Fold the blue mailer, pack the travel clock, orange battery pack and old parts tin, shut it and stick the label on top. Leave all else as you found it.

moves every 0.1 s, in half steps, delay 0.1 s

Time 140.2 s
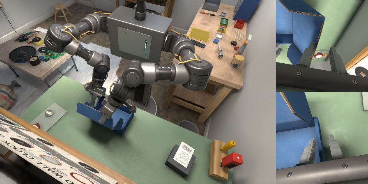C552 R434706384475585454408495540031e408608408 L463664335456588484464467413035e555602352

R415500510509516489500 L546478516509500496500
R400524479507526492500 L559492517
R400530454504532497500 L561500518501500498511
R399532442500534500500 L563510523505500491500
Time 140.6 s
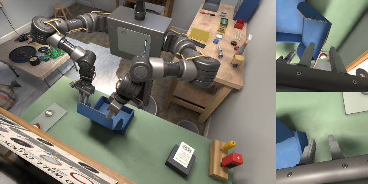C552 R416706383475589461414498552031e389606419 L473660339459590490463474411035e561599353

R398530441500532500500 L559518526506498485523
R393530441499532502500 L552526531506498481500e510476510
R393532441499534502500 L546530532507498479517e503472511
R396532440497534501500 L548532533510498478500e501482507
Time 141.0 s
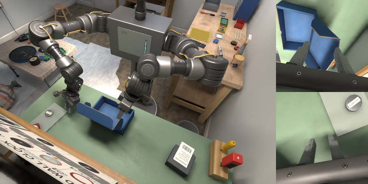C552 R395712371466589469429498570031e380614423 L485664344468595493462481409065e567597354

R399530439498532499540 L549532532509498480511e500490504
R397530439500532500540e500556491 L552532531509498480500e498484508
R395528438499528502540e508562486 L551530532509498480510e499476511
R396526440499516502540 L548530533509498480500e498482508
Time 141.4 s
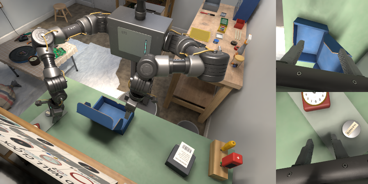C552 R373719359460589478447498585049e379623422 L495671351482598499462492408087e568594355

R404520442497506501540e515550485 L544528531508498482500
R439510462497500501532e507538492 L531518519505500487500
R478504486
L502500501
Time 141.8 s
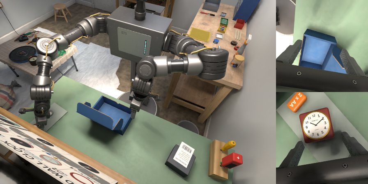C552 R357723350459589479451498587096e382633419 L502676355493600503462500408090e567592356

hold
hold
L500500500
hold
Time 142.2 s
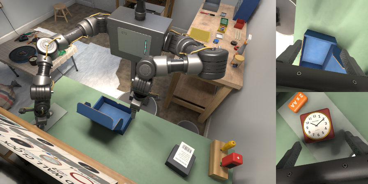C552 R357722350459589479451498587102e382633419 L502675356493600503462500408090e567592356

hold
R500498500
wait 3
R502500501
L503500499
R502498501
